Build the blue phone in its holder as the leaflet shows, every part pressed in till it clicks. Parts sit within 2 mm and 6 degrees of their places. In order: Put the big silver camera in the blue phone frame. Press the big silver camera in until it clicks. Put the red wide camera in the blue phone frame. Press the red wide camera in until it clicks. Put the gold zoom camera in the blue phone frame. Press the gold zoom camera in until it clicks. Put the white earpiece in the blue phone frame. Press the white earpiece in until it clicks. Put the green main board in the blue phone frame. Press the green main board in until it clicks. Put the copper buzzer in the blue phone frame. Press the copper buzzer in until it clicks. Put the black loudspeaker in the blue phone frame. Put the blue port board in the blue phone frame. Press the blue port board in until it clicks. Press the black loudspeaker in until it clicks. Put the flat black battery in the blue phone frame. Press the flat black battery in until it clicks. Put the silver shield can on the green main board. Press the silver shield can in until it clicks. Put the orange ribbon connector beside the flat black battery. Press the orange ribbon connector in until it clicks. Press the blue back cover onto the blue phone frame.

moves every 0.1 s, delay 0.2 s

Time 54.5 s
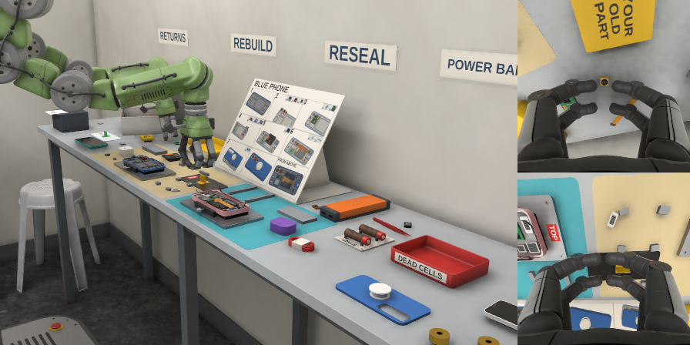C516 R454602621500600500443500582004t518490630i518510631m482510631r482490631e378547607 L415615767514599503479500598018t518517631i518483630m482483630r482516630e345549718

hold
Lt500496499i500502500m500502500r500498500
Lt500494499i500504500m500504500r500495500
Lt500495500i500504500m500504500
Lt500496500i500504500m500504500r500495500
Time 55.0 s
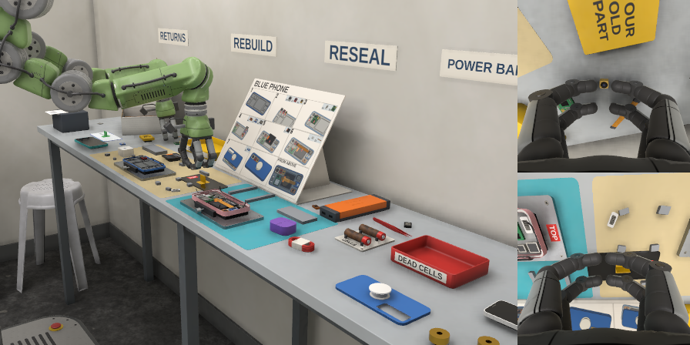C516 R454602621500600500443500582004t518490630i518510631m482510631r482490631e378547607 L415616767514599503479500598011t518513630i518486630m482486630r482514630e345549718

Li500505500m500505500r500495500
Lt500502500i500500501r500495500
Li500499500m500505500r500495500
Lm500505500r500495500
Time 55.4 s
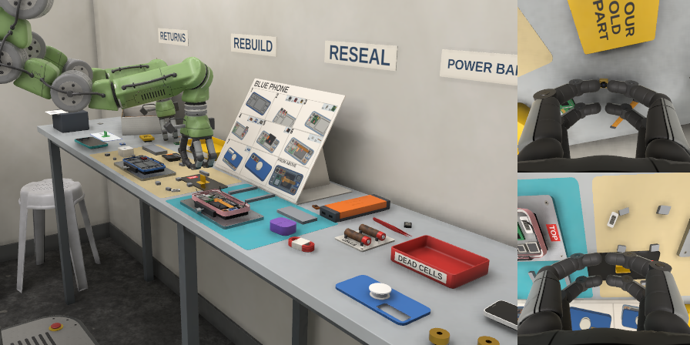C516 R454602621500600500443500582004t518490630i518510631m482510631r482490631e378547607 L415616767514599503479500598008t518512631i518488631m482490630r482509630e345549718

L499500500r500497500
Lt500497499i500505498m500502498r500498498
Lt500497500i500502500m500503499r500498499
Li500502500
Lt500498499i500502499m500504498r500496498
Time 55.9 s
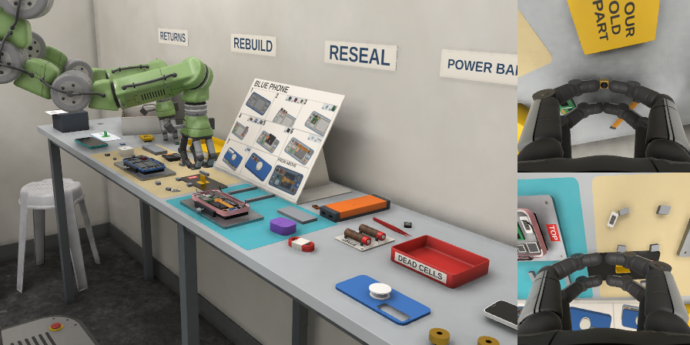C516 R454602621500600500443500582004t518490630i518510631m482510631r482490631e378547607 L415616768514599503479500598008t518512630i518489630m482493631r482506631e345549718

Lt500497498i500505497m500506496r500494496
hold
L499496500m500506497r500493497
L499492500
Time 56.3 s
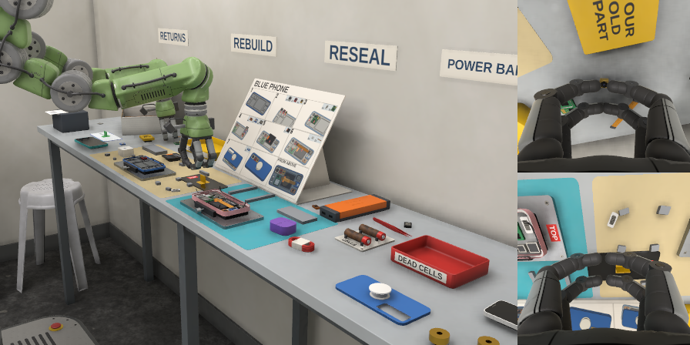C516 R454602621500600500443500582004t518490630i518510631m482510631r482490631e378547607 L415616768514599503479500598007t518511630i518489630m482494630r482506630e345549718

L499487500r500494497
L499484499i500506498r500494497
L499482499t500496498i500507497m500507496r500493496
L499485499t500495497i500508496m500508495r500492495
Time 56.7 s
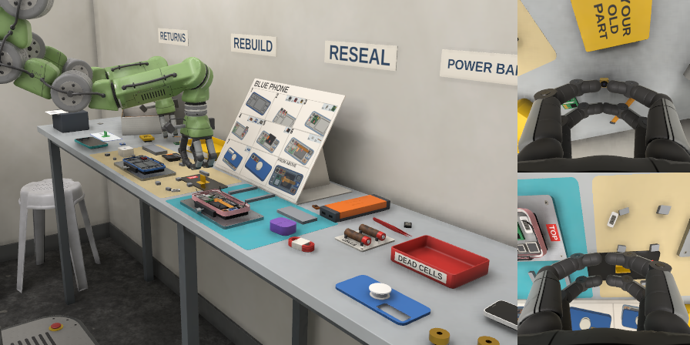C516 R454602621500600500443500582004t518490630i518510631m482510631r482490631e378547607 L415610768514599503479500598007t518511630i518489631m482494631r482505631e345549718

L499491500
Lt500494497i500509495m500509495r500491495
hold
hold
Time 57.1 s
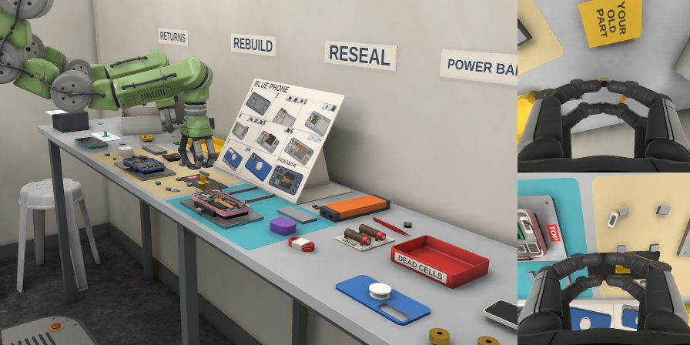C516 R454602621500600500443500582004t518490630i518510631m482510631r482490631e378547607 L415607768514599503479500598006t518511631i518489631m482494630r482505631e345548718

R497500501501492499500t500497500i500503500m500502500r500497500 L499493487500499500500
R495500502501483499500t500493500i500507500m500507500r500493500 L499488474500497500500
R494500501502474498500 L498489460500495500500
R492500501503469498500t500496500m500504500 L499492451500493500500
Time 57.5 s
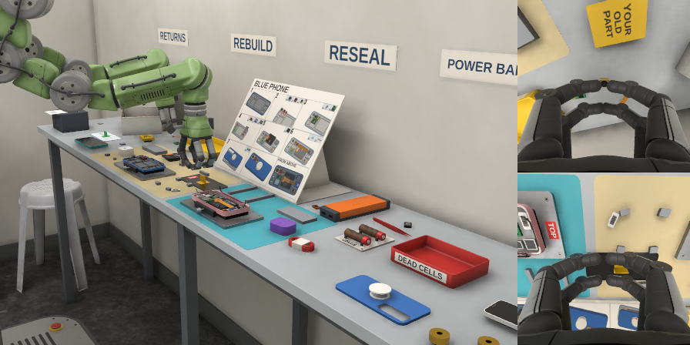C516 R453602622501600501434500575010t518487631i518513631m482513631r482487631e377547607 L415605762514599503477500597006t518511631i518489631m482494630r482505631e344549715

R491500501503466498500 L499496446499493500500
R492500502503466498500 L499499445499493500500
R491501502503466499500 L498501444499492500500e489512474
R491501501503465499500 L499500444499492500500
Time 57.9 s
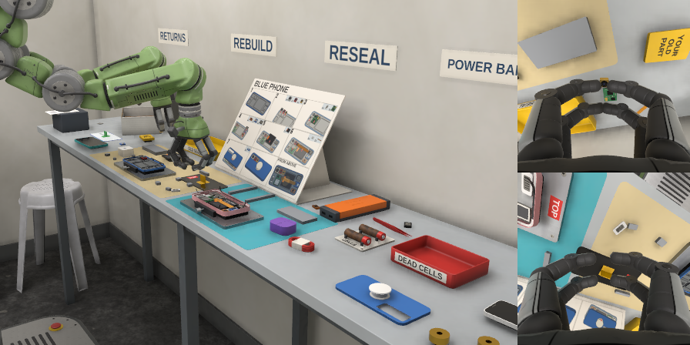C516 R450602623502600506406500535018t518483630i518517631m482517631r482483631e373546606 L414603740514599505467500595006t518511631i518489631m482494630r482505631e338554703

R491500500503465500500 L499500444499493500500
R491500498503466500500 L498500445500493501500
R490500498504466501500e500500499 L498500444499493501500
R491500497504466501500e502504499 L499500444499493500500
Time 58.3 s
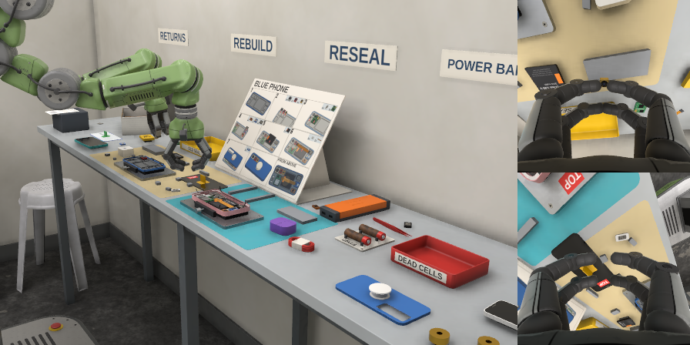C516 R447603623498599510401500484018t518483631i518517631m482517631r482483631e371545605 L414603717513599507457500590006t518511631i518489631m482494630r482505631e333558693

R492501497503465501500 L499500444499492500500
R492501497503465502500 L498500446499492500500
R492500496502465502500e507496501 L498501453499494500500
R492500495502465502500e507498501 L498503462499496500500
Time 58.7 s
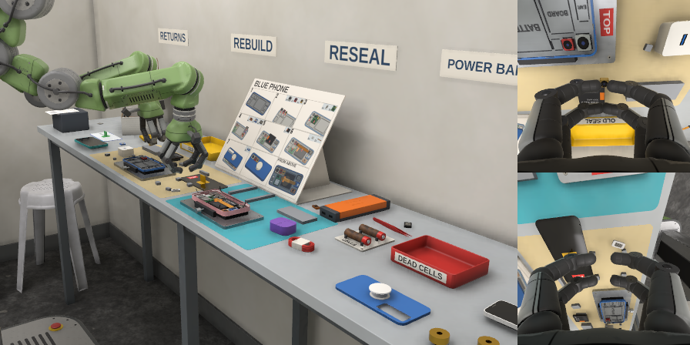C516 R443604622490599513422500438018t518483631i518517631m482517631r482483631e373544605 L413603693512599508447500585006t518511631i518489631m482494630r482505631e330558685

R492500495502465503500e508499501 L499507473
R494500495502466503500e508495502 L499510483499499500500
R494501495501465503500e508494502 L499507492e500501499
R495500495500466503500e507494503 Le500504499
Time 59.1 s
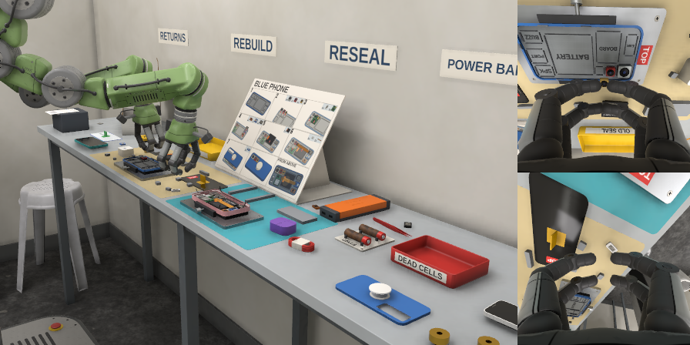C516 R440604619480598507468500405018t518483631i518517631m482517631r482483631e376543605 L413606680511599508443500582006t518511631i518489631m482494630r482505631e330558681

R494502495500468503500 L498500500
R493503496500473503500 L499499500
R489508496500483502500e495506500 Le501498500
R487513497500493500500
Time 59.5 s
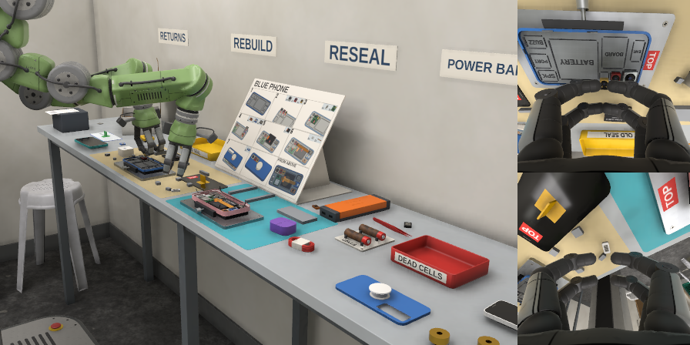C516 R438605617474597498508500400018t518483631i518517631m482517631r482483631e378541606 L413606679511599507443500582006t518511631i518489631m482494630r482505631e330559681

R490510498
hold
hold
hold
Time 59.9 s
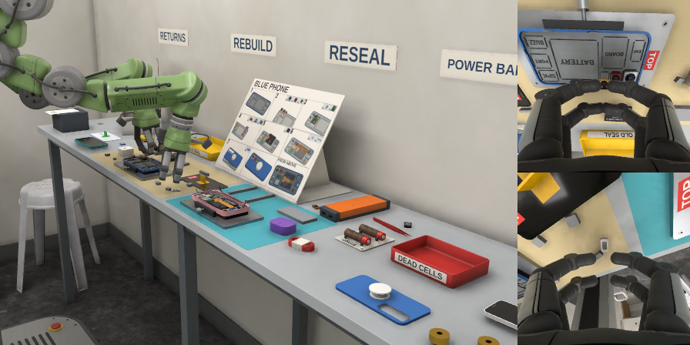C516 R434609616475597496514500401018t518483631i518517631m482517631r482483631e374544606 L413606679511599507443500582006t518511631i518489631m482494630r482505631e330558681

hold
hold
R498499500 L498500501
hold
hold
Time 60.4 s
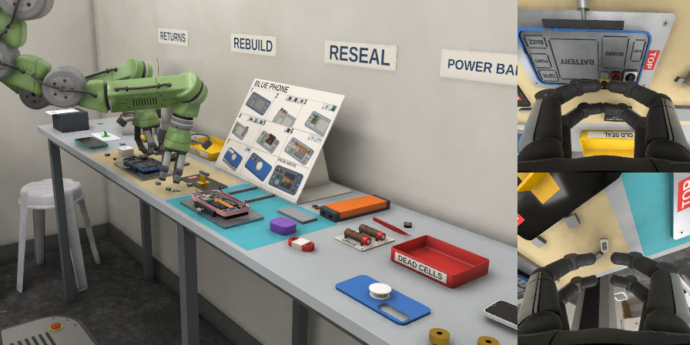C516 R435609616474597496514500401018t518483631i518517631m482517631r482483631e374544606 L413606679511599507443500582006t518511631i518489631m482494630r482505631e330558681

hold
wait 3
L498502500
L498506499501499499500
L498507499
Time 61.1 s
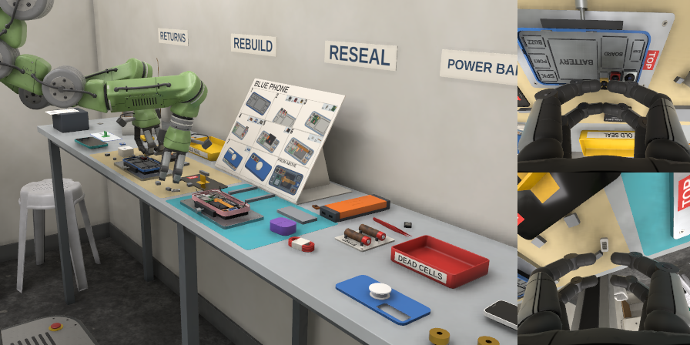C516 R434609616475597496514500401018t518483631i518517631m482517631r482483631e374544606 L413607680511599507443500582006t518511631i518489631m482494630r482505631e330559681

L499505500
L499502500500500500500
Lt500495497i500506496m500507496r500493496
Lt500498499i500502499m500503499r500497499
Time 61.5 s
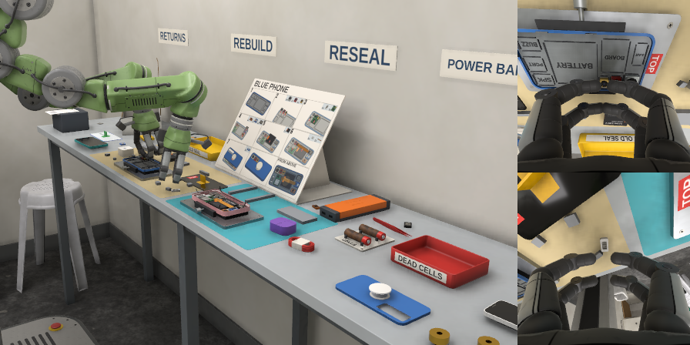C516 R434609616475597496514500401018t518483631i518517631m482517631r482483631e374544606 L413609679512599508442500582006t518511631i518489631m482494630r482505631e329559681

L499500500t500501500i500499500m500499500r500501500
Lt500502500i500499500
Lt500503500i500498500m500498499r500502499
Lt500505500i500495500m500493500r500509500
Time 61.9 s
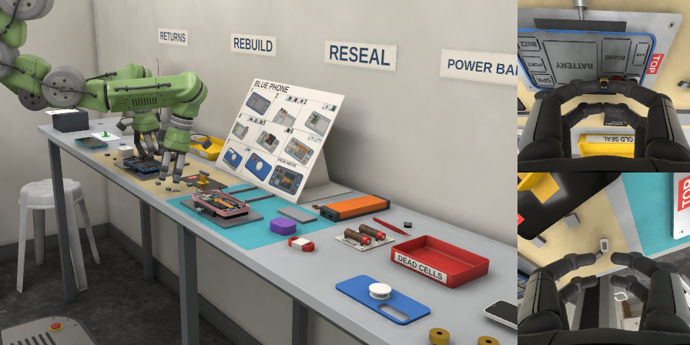C516 R434609616475597496514500401018t518483631i518517631m482517631r482483631e374544606 L413610679512599508442500582007t518511631i518489631m482492631r482506631e329559681

Li500497500m500493500r500508500
hold
hold
hold
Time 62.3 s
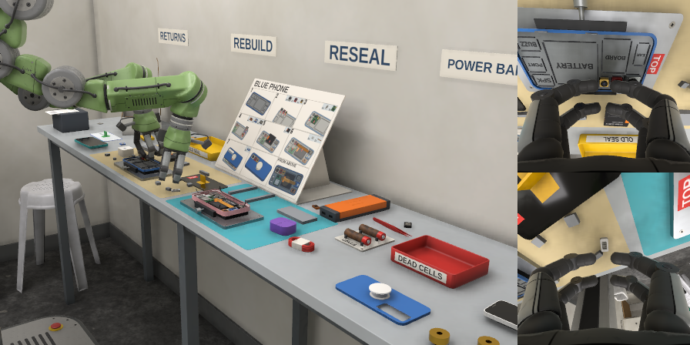C516 R434609616475597496514500401018t518483631i518517631m482517631r482483631e374544606 L413610679512599508442500582015t518516630i518485631m482486631r482513631e329559681

L498499500
L498496500502500498500
L499493500503500495500t500499500
L500493501504500494500t500498500
L501495502504500494500t500496500i500503500m500503500r500497500
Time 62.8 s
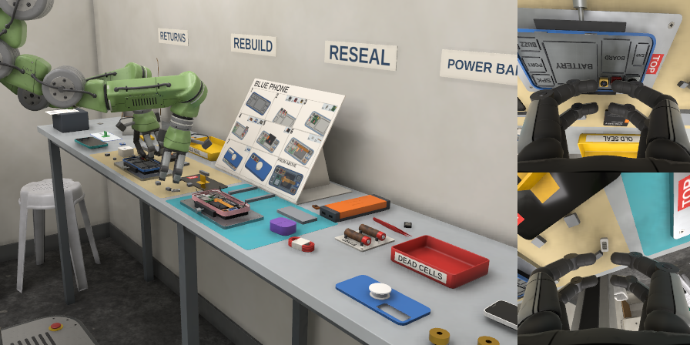C516 R434609616474597496514500401018t518483631i518517631m482517631r482483631e374544606 L413609680514599510442499582016t518517631i518485631m482485631r482515631e328560681

L501497502t500495500i500505500m500505500r500495500
L500498501t500495500i500505500m500505500r500495500
L499500501t500496500i500505500m500505500r500495500
L499502500t500497500i500505500m500505500r500495500
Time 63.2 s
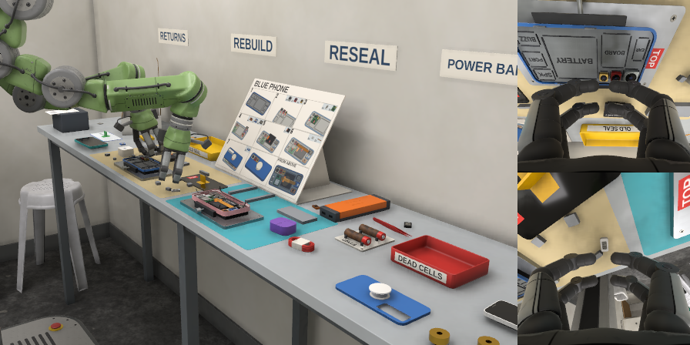C516 R434609616475597496514500401018t518483631i518517631m482517631r482483631e374544606 L413607680520597514442500582008t518512631i518488631m482488631r482511631e326561681

L499502500t500496500i500505500m500505500r500495500
L499502500t500496500i500504500m500504500
L498504500t500498499i500501499m500501499r500499499
L499507500t500498498i500505497m500505497r500495497
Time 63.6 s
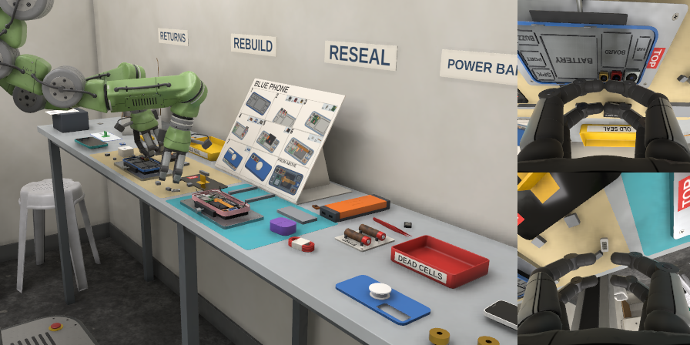C516 R434609616475597496514500401018t518483631i518517631m482517631r482483631e374544606 L414608680520597514442500582000t518507631i518493631m482493632r482507632e326561681

L499510500
L498514500t500497499i500507497m500508496r500492496
L497517501t500495498i500509496m500510494r500490494
L497519501t500495499
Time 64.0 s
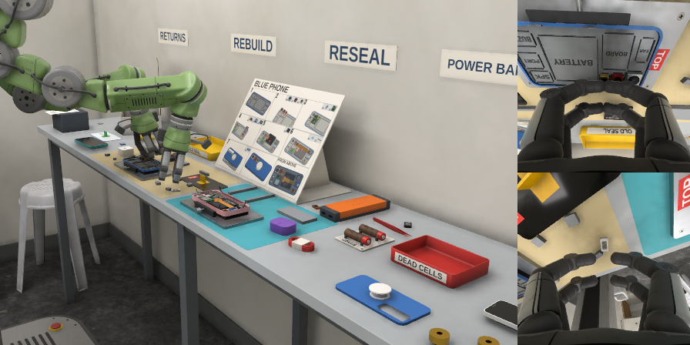C516 R434609616475597496514500401018t518483631i518517631m482517631r482483631e374544606 L414610680520597514442500582000t518507629i518495629m482494631r482506631e326561681

L497519501i500508498m500509495
L497517501
L496512501t500497502i500505501m500506496r500494496
L496505501t500500503i500499502m500500498r500500498
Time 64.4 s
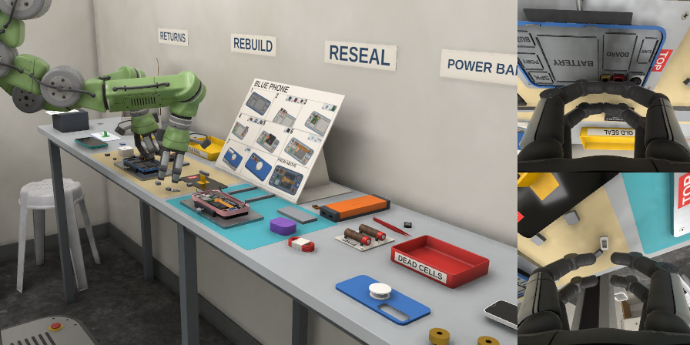C516 R434608616475597496514500401018t518483631i518517631m482517631r482483631e374544606 L414610680520597513443501582000t518507626i518495627m482494631r482506631e327561681

L496499501t500503504i500495504m500496500r500504500
L497492501t500504503i500495503r500504500
L497484500t500504503
L498479499
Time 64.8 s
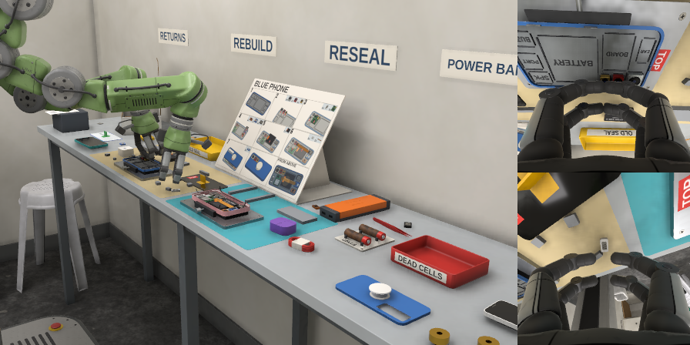C516 R435609616474597496514500401018t518483631i518517631m482517631r482483631e374544606 L414610680519597514442500582000t518508629i518493629m482492630r482508630e326561681

L498482500
L499488500
L499493501t500500499
hold
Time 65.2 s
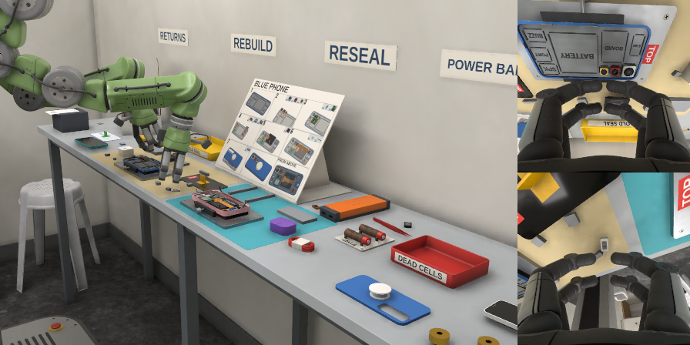C516 R434609616475597496514500401018t518483631i518517631m482517631r482483631e374544606 L413602680520597514442500582004t518511631i518490630m482490631r482510630e326559681

L499499500
hold
L499500500
hold
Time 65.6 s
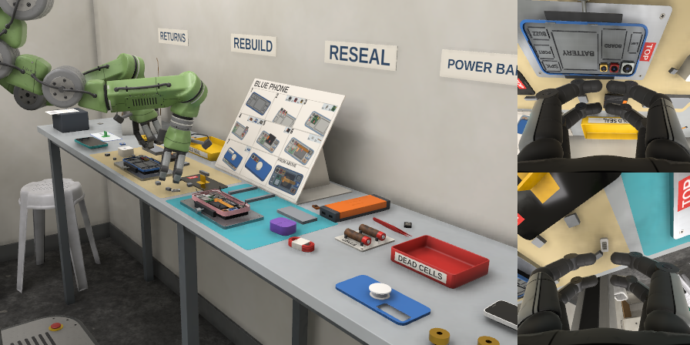C516 R434609616475597496514500401018t518483631i518517631m482517631r482483631e374544606 L413601680520597514442500582004t518510630i518490630m482490631r482510630e327559680

R499501500 L499500502
R499507499500498500500 L497499513
R499513498500496500500 L495499526499500502500
R498514499500497500500 L494500539498500503500
R498512500t500504500i500497500m500497500r500503500 L493500548497500503500
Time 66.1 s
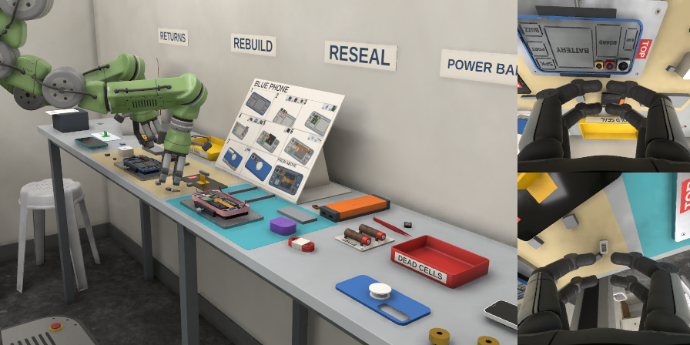C516 R434613615474597495518500402018t518483631i518517631m482517631r482483631e375545606 L412601688518597513443500582004t518510630i518490630m482490631r482510630e326559682

R499506500t500506500i500495500m500495500r500505500 L492500553497500504500
Ri500495500m500495500r500505500 L491499554498500504500
Rt500504500i500495500m500495500r500505500 L491499554498500504500
Rt500503500i500495500m500495500r500505500 L491500553498500504500
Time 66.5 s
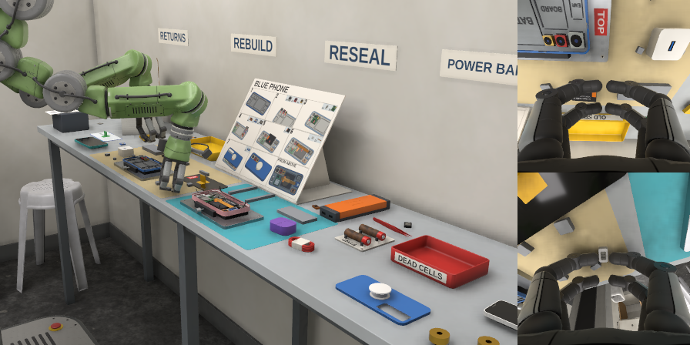C516 R434615615474597495518500402009t518488630i518513631m482513631r482487631e375547606 L410601707513599509443500582004t518510630i518490630m482490631r482510630e328558689

Rt500498500i500499500m500495500r500505500 L492500553498500504500
Rm500494500r500505500 L492500553498499503500
Rt500501499i500497499m500499499r500501499 L492499553498500503500
R499499500t500505498i500494497m500496497r500504497 L492499553498500504500
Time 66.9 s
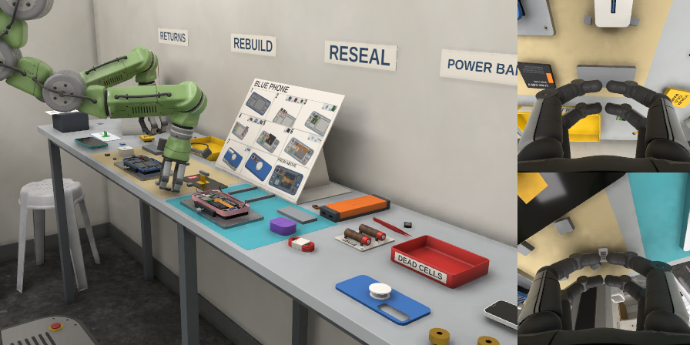C516 R434615615474597495518500402007t518488631i518511631m482507631r482493631e374547606 L406602733507600504442501582004t518510630i518490630m482490631r482510630e333555698

R499496500i500494497m500496496 L492499551498500504500
R499492500i500493496r500505497 L492499549498500503500
R499487500t500506497i500492496m500495497r500505497 L494499539499500502500
R499484499i500491495m500494497r500506497 L496499526500500502500
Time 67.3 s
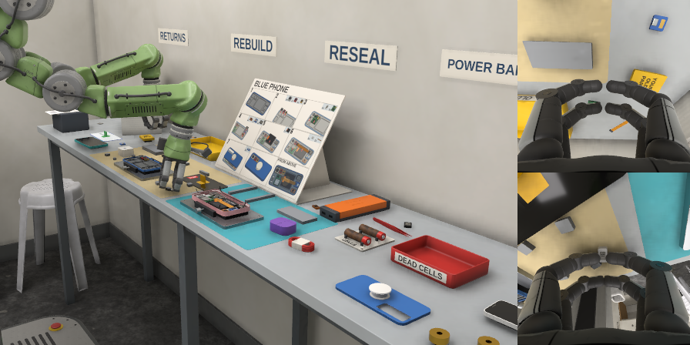C516 R434613616475597496518500402006t518488631i518511631m482506629r482494630e374546606 L404602755502600500443501582004t518510630i518490630m482490631r482510630e339550710

R499484499t500507496i500490494m500493496r500507496 L497499512
R499485499 L498499503
R499491499
hold
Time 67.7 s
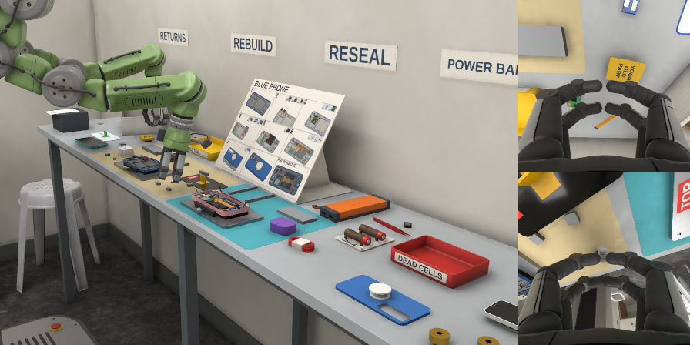C516 R434606616475597496518500402006t518489631i518511631m482506629r482494629e374543606 L403602760500600500443500582004t518510630i518490630m482490631r482510630e341548714

hold
R499499500
hold
hold
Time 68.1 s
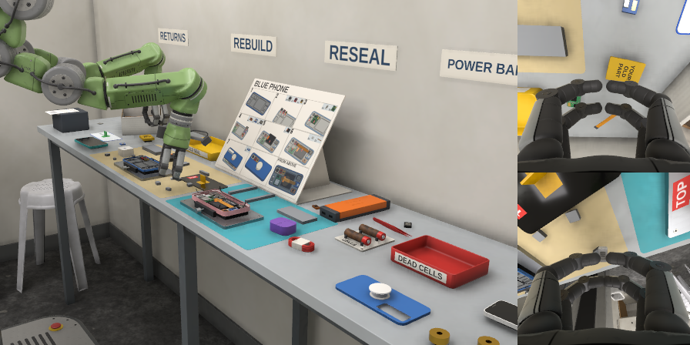C516 R434606616474597495518500402006t518489631i518511631m482506629r482494629e374542606 L403602760500600500443500582004t518510630i518490630m482490631r482510630e341548714

hold
L499499499
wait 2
R494495509500498500500
R489491519500496500500
R487490531500494500500
